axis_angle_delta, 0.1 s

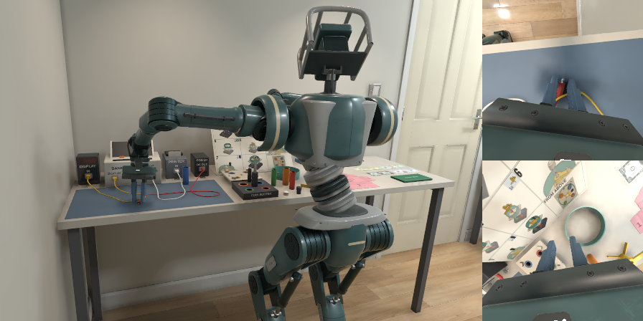R 483 -18 184, 23 -13 -96, -49 -87 0, 28. L 263 612 23, -24 9 -97, 32 95 0, 20. Base. Camera -909 644 460, 91 -33 -24, -33 -94 3

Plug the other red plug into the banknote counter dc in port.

right position: 0.0 0.0 0.0; rotation: -0.36 0.86 -0.36 0.1
left position: 0.0 0.0 -0.3; rotation: 0.92 -0.13 0.37 0.1
base: 0.0 0.0 0.0
